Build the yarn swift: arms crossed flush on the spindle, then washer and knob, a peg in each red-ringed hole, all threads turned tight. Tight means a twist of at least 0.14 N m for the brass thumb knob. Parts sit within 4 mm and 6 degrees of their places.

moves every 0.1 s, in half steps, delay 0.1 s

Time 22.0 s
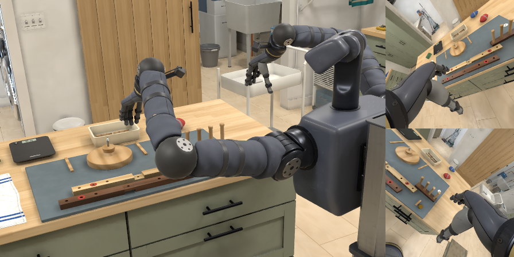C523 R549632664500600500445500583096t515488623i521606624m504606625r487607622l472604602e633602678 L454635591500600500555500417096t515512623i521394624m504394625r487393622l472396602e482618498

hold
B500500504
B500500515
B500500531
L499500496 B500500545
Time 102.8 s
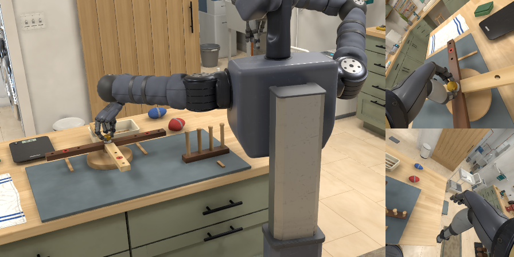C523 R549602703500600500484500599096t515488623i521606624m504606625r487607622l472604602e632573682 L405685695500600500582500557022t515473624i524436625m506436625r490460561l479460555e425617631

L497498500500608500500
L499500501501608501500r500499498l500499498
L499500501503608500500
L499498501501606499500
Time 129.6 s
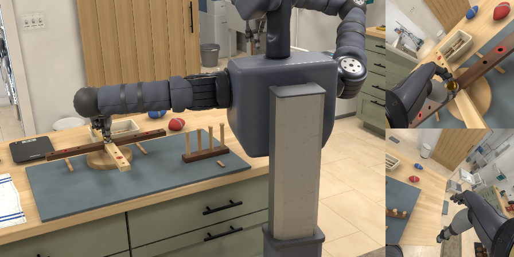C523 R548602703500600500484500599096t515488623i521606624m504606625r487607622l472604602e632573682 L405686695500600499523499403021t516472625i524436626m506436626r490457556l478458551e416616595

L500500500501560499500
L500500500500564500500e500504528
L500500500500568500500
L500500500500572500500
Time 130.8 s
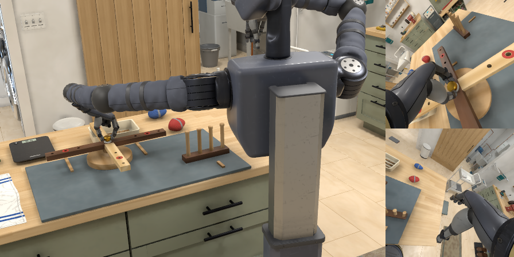C523 R548602703500600500484500599096t515488623i521606624m504606625r487607622l472604602e632573682 L405686695500600500408500460025t515474625i524435626m506434626r490457556l478458551e422623624

Lt500503500i500496500m500496500
Lt500504500i500495500m500495500r500501502l500501501
Lt500502500m500497500r500502506l501502505
Lr500501505l500502503
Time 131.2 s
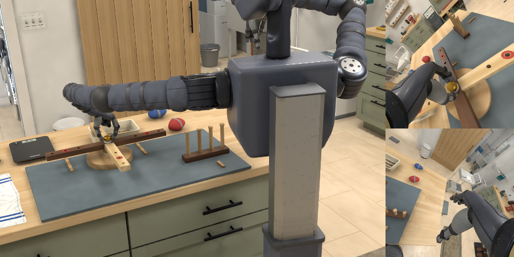C523 R548602703500600500484500599096t515488623i521606624m504606625r487607622l472604602e632573682 L405686695500600500408500460032t515477625i524431626m507430626r490458557l478458551e422623624

Lr500501503l501502505
L501500501r500502504l500500503
Ll500500503
Ll500500502
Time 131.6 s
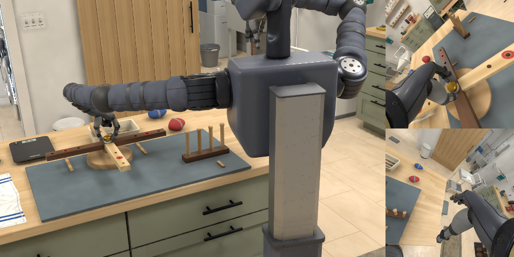C523 R548602703500600500484500599096t515488623i521606624m504606625r487607622l472604602e632573682 L405686695500600500408500460033t515477625i524429626m507429626r490460563l478460557e422623624

Lr500500502
Ll501500501
L500500500500494500500l501500501
L500500500500472500500r500499501
L500500500500446500500
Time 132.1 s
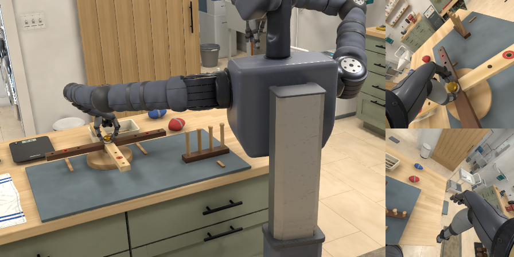C523 R549602703500600500484500599096t515488623i521606624m504606625r487607622l472604602e632573682 L405686695500600500409500458033t515477625i524429626m507429626r490461565l479460559e422623624

L497500497500418500500
L499498499500404500500
L501496499503412500500
L501498499503424500500
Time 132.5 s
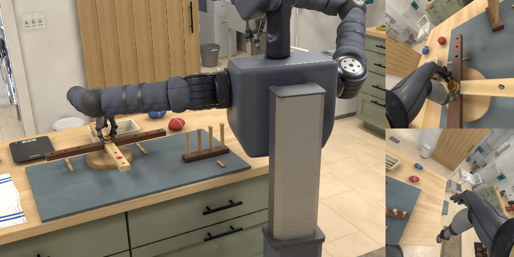C523 R548602703500600500484500599096t515488623i521606624m504606625r487607622l472604602e632573682 L404686695500600499446499416033t515477625i524429626m507429626r490460566l479461559e417620606

L500500500500430500500
L500500503500434500500
L501500501501438499500
L501500499501438499500
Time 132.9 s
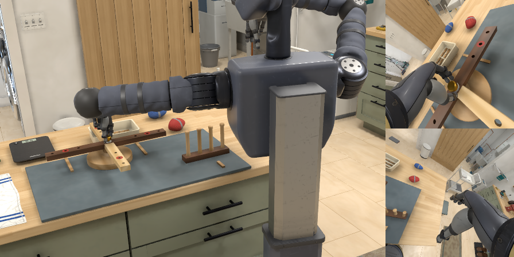C523 R549602703500600500484500599096t515488623i521606624m504606625r487607622l472604602e632573682 L404686695499600499497499400033t515477625i524429626m507429626r490460566l479461559e416617596

L500500500500436500500
L499500501500434500500
L499500501500432500500e498498521
L499500501500424500500
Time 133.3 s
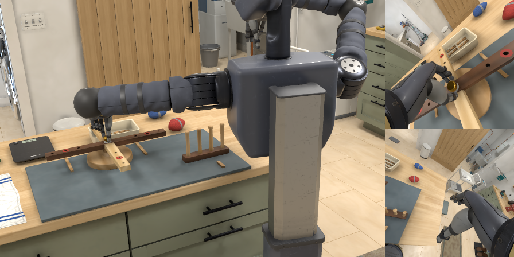C523 R549602703500600500484500599096t515488623i521606624m504606625r487607622l472604602e632573682 L405686695500600500550499413033t515477625i524429626m507429626r490460566l479461559e416616597

L499498501500408500500
L500500500500396500500
L500500500500390500500
L500502500499398501500t500493500i500506500m500506500
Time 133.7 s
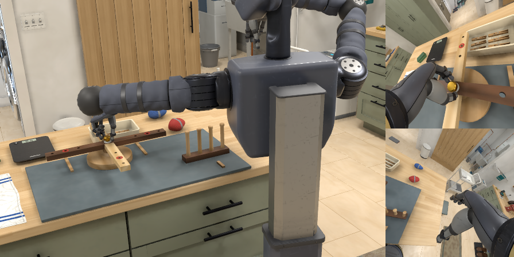C523 R548602703500600500484500599096t515488623i521606624m504606625r487607622l472604602e632573682 L404686695500600501590500457033t515477625i524429626m507429626r490460566l479461559e417618606

L501502499497420500500
L503502497499446499500t500497500i500506500m500506500e515506550
L500502497499474499500t501500499i499506499m500506499
Li499506500m500502499
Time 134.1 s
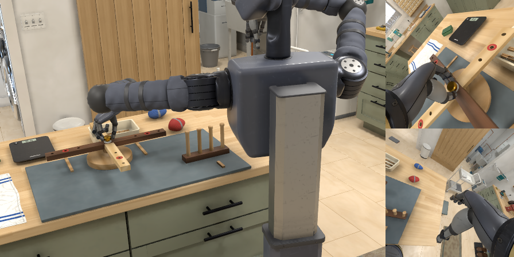C523 R549602703500600500484500599096t515488623i521606624m504606625r487607622l472604602e632573682 L405686695500600501599500517025t514474625i524435626m507434626r490460566l479461559e420621620

Lt502488497i499504499m500504498
L503500500500508500500t503477494i499507498m499508497r500500497l500500498
L503500500500528500500t503474493i499508497m499509497
L500500500500552500500t503477493m499509496r500500497l501500497
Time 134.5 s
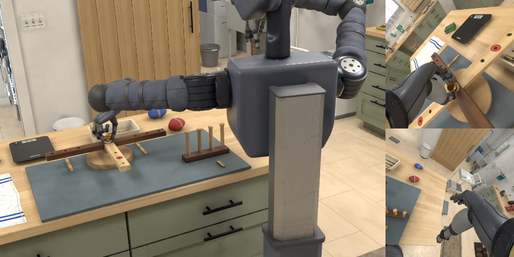C523 R548602703500600500484500599096t515488623i521606624m504606625r487607622l472604602e632573682 L404686695500600500598500518022t514474624i524437626m507436625r490460565l479461559e420621620

L499500501500578500500i498511496m500510496r500500497
L499500501500596500500t502478493r500500497l501499498
L499500501500602500500t502475492i498513496m500511496r500500497l500500498
L500500500500598500500t503472490i498514495m500512495r500500497l500500498
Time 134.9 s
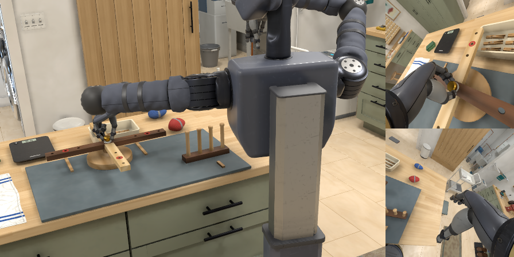C523 R549602703500600500484500599096t515488623i521606624m504606625r487607622l472604602e632573682 L405686695500600500593500463021t514472624i524436625m506437625r490460561l479460556e417619607

L500500500501588499500t503470489l500500498
L501500501501580499500t503471489r500499497l500500498
L501500501500572500500m499513494l500499498
L501500501500564500500
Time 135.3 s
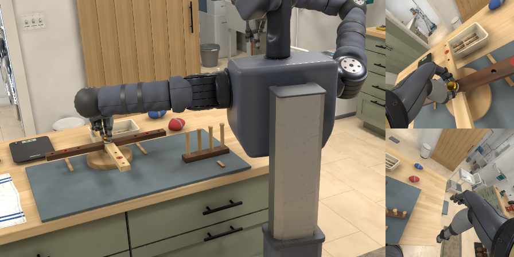C523 R548602703500600500484500599096t515488623i521606624m504606625r487607622l472604602e632573682 L404686695500600499548499412020t514472624i524437625m507437625r491460559l479460553e416616596

L501500501500562500500
L501500501500562500500t499472490i497516495m499512495r499499499l500499499
L504500501500562500500
L504500501500564500500t495471489m500510495r499499499e501504527
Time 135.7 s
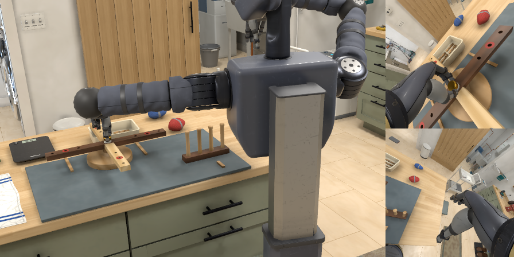C523 R548602703500600500484500599096t515488623i521606624m504606625r487607622l472604602e632573682 L404686695500600499503499400020t519472624i524435626m506439625r490459557l479459552e416617596

L504500499500566500500
L506498500501570499500
L507498499500564500500t493472489i499518493m500508496r500498500
L509498497500552500500
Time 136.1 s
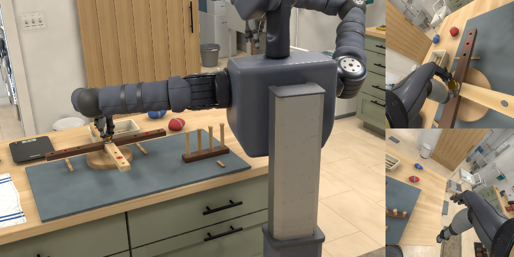C523 R548602703500600500484500599096t515488623i521606624m504606625r487607622l472604602e632573682 L404687695500600500456500410020t520471624i523434626m506440624r490458556l478458551e416619603

L509498497500536500500t489473489i498520493m501507497
hold
hold
Lt487474490
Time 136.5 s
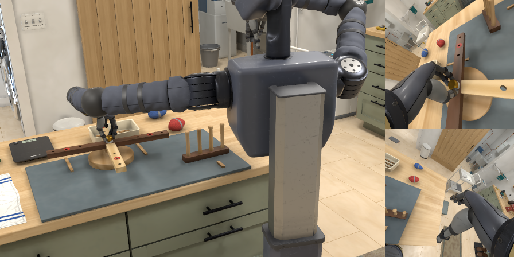C523 R549602703500600500484500599096t515488623i521606624m504606625r487607622l472604602e632573682 L405687695500600501434501424019t521470624i525433626m505440624r490457556l478458551e418621609

Lt489475490i496519494
Lt494488497i498509498m500503499
Lt509503501i500499500m499499500
Lt512508503i500498500m499496501
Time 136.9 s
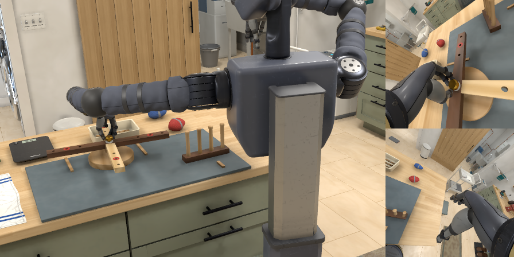C523 R548602703500600500484500599096t515488623i521606624m504606625r487607622l472604602e632573682 L405687696500600501434501425012t506464622i525434626m506441624r490457556l478458551e418621610

Lt511508502i500497500m500495501
Lt509506500i500497499m500495500
Lt505505500i500497500m500496500
Lt503503500i500497500m500496500
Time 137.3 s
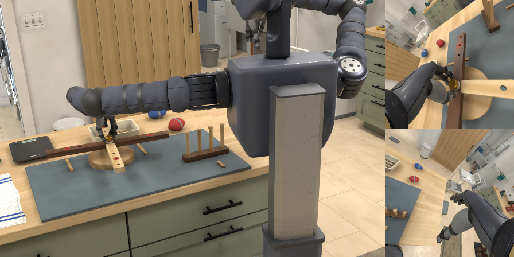C523 R548602703500600500484500599096t515488623i521606624m504606625r487607622l472604602e632573682 L405686695500600501434500425026t519474624i526429626m505436625r490457556l478458551e418621609

Li500499500
hold
Lt498500500i499502500m500498500r500501502l500501501
Lt496500500i499502500m501498500r500502506l500501503
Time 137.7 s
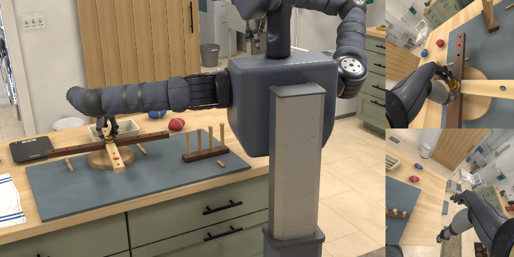C523 R549602703500600500484500599096t515488623i521606624m504606625r487607622l472604602e632573682 L405686695500600500434500425031t521476624i526427626m505433625r490457556l478458551e418621609

Lt495500500i498503499r500501504l500501503
Lr500502506l501502506
L500486500l501501504
L503466500t499500500i499500500r500501504l501501504
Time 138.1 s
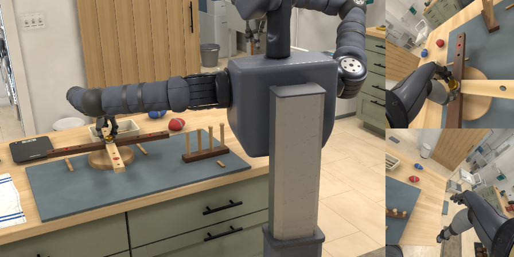C523 R548602703500600500484500599096t515488623i521606624m504606625r487607622l472604602e632573682 L405686695500600500434500425030t516476624i524430625m506431625r490459562l478461556e418621609

L520462497500496500500t499497500i500501500m500501500l500500502
L547470493500492500500t500489498i499505500m500505499r500500499l501500500
L576478489500486500500t501480495i499510498m500509497r500500497l500500498
L603486488500480500500t500498500i500501500m500501500r500500501l500500501
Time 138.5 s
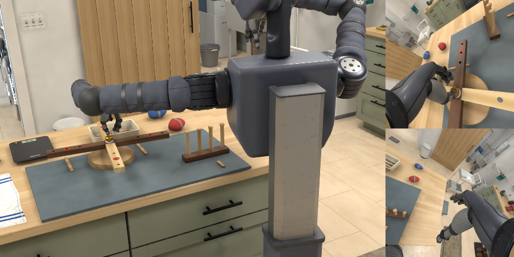C523 R548602703500600500484500599096t515488623i521606624m504606625r487607622l472604602e632573682 L412679694500600500437500422022t516470623i523433625m506434624r490459564l479461558e417618605

L619492487500478500500t499508502m500497502
L623494485500476500500m500494502r500500502l500500502
L625492484500476497500m500497501r500500501
L626492485500476497500
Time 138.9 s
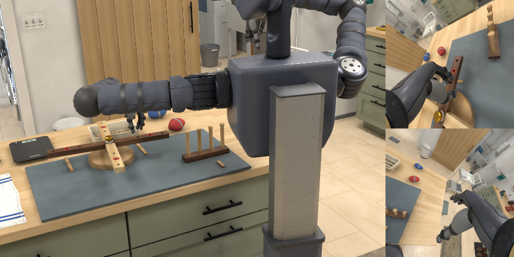C523 R549602703500600500484500599096t515488623i521606624m504606625r487607622l472604602e632573682 L441677691499600500454500411026t515473624i523432625m506432625r490459566l478461559e416615593

L623492485499476499500
L623492485499476499500e498500527
L617492488501478499500
L612492488501478499500
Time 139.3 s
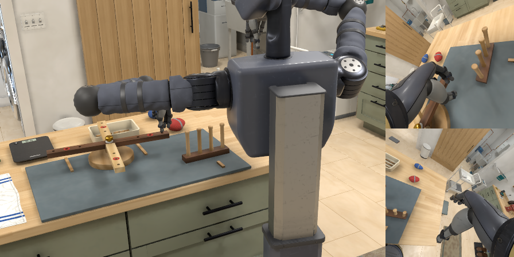C523 R549602703500600500484500599096t515488623i521606624m504606625r487607622l472604602e632572682 L468675687499600500470500405027t515474625i523432625m506432625r490460566l478461559e416615599

L591496489499482499500
L562496495500486500500
L534498497
hold
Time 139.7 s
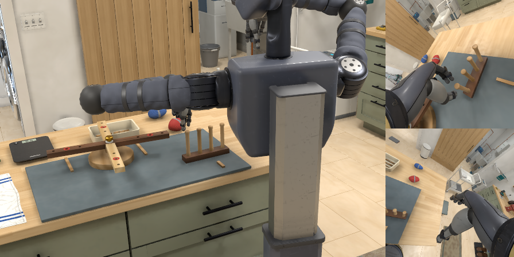C523 R549602703500600500484500599096t515488623i521606624m504606625r487607622l472604602e632572682 L483674686499600500480500402027t515474625i523432625m506432625r490460566l478461559e417619609

hold
hold
L500502500
L500510500499498499500
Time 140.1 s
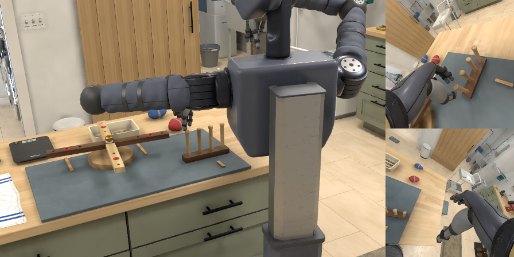C523 R548602703500600500484500599096t515488623i521606624m504606625r487607622l472604602e632572682 L483674686500600500480500402027t515474625i523432625m506432625r490460566l478461559e417619609

L500520497
L499528499
L500530500t500494500i500503500m500504500
L500526500t500493500i500504500m500505500
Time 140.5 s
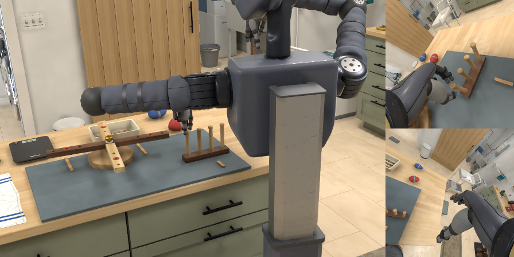C523 R549602703500600500484500599096t515488623i521606624m504606625r487607622l472604602e632572682 L483679686500600500481500402027t515474625i523432625m506432625r490460566l478461559e417620609

L500520500m500505500
L500512500t500495500i500504500m500505500
L500506500t500495500i500504500m500505500
Li500504500m500505500
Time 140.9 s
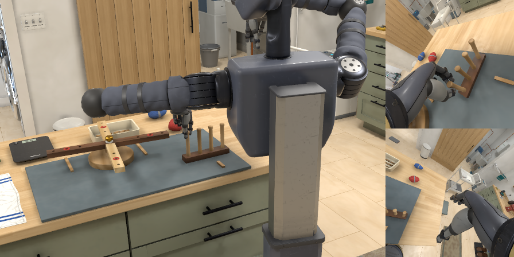C523 R549602703500600500484500599096t515488623i521606624m504606625r487607622l472604602e632572682 L483683686500600500481500402012t515466625i523438625m506439626r490460566l478461559e418622609

Lt500495500i500504500m500506500
Lt500500499i500499500m500506500
Lt500497499i500501500m500501499
Lt501492497i500503499m500502498r500500499l501500499
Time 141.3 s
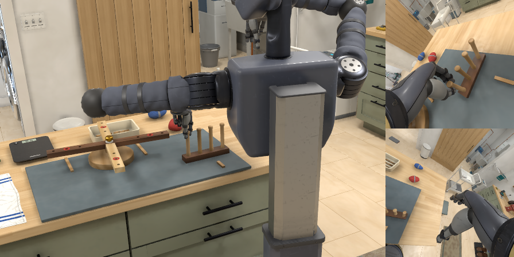C523 R549602703500600500484500599096t515488623i521606624m504606625r487607622l472604602e632572682 L483683686500600500481500402009t515465625i524439625m506444626r490460566l478461559e418622609

Lt501490497i499505498r500500497l501500497
hold
Lt501493498m500502499r500500497
Lt501493498i499506499r500500497l501500498
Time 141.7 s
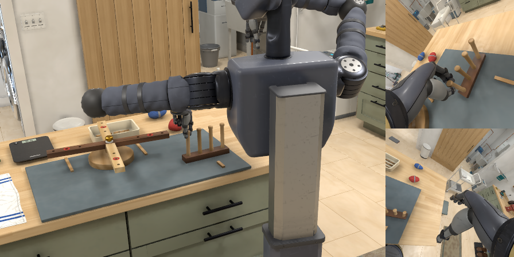C523 R549602703500600500484500599096t515488623i521606624m504606625r487607622l472604602e632572682 L483683686500600500481500402007t515463624i524439625m506444625r490460563l479461557e418622609

L501496499l501499498
L500480500t501492498r500500497l500499498e497484500
L497462500i499506498r500500497l500500498e496478496
L476456498l500500498
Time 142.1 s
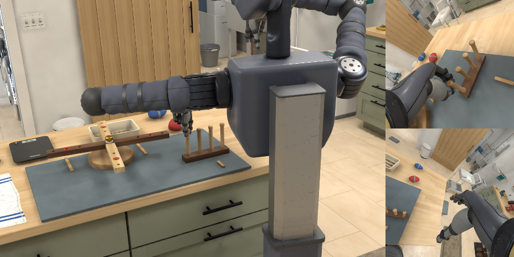C523 R548602703500600500484500599096t515488623i521606624m504606625r487607622l472604602e632573682 L483680686500600500480500402006t515463624i524439626m506444625r490460560l479460554e417620609

L449458497500496500500r500499497l500499498
L418460497500494500500t502491497
L395464496500494500500l500499499
L384466496500494500500r500499499l500499499
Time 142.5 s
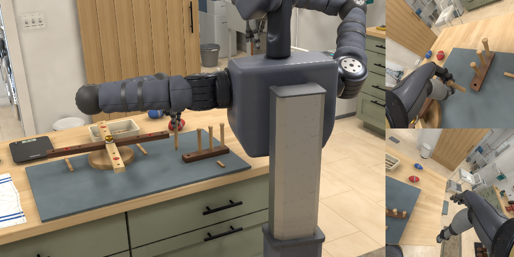C523 R549602703500600500484500599096t515488623i521606624m504606625r487607622l472604602e632573682 L469671685500600500483500401006t515462624i524439625m506444625r490459557l479459552e416615600

L383468495500492500500t502491497i499507498m500503499
L384466496500492500500t502490497r499499499
L385468498499492501500i498508498r499499499
L383474498499492501500i498508497
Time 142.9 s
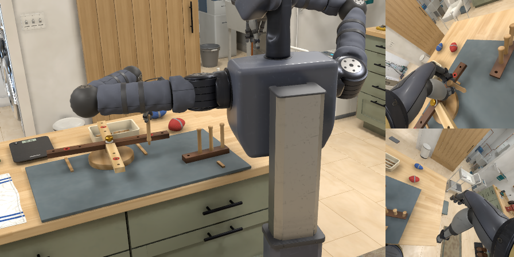C523 R549602703500600500484500599096t515488623i521606624m504606625r487607622l472604602e632573682 L440663684500600500490500401005t515462624i524438626m506444625r490458556l478458551e416611583

L381480496500492500500
L380488495500492500500
L378492496501492501500
L380498498501492501500
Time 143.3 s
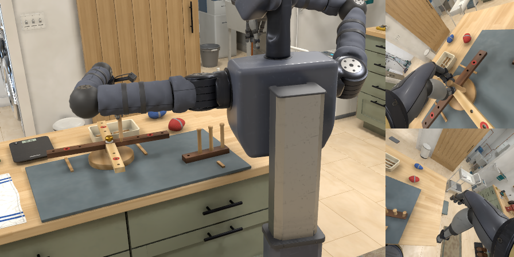C523 R548602703500600500484500599096t515488623i521606624m504606625r487607622l472604602e632573682 L416660683501600500495500400005t515462624i524439625m506445625r490458556l478458551e417610580

L381504496499494501500
L381508496499494501500
L381508496500492503500
L385508495501492501500
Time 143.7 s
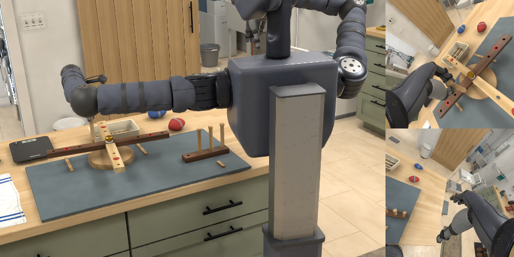C523 R549602703500600500484500599096t515488623i521606624m504606625r487607622l472604602e632573682 L390661683501600500501500400005t515462624i524439625m506445625r490458556l478458551e416611584

L394506495501492501500
L418504497500494503500
L445504498499496501500e500500537
L473500498
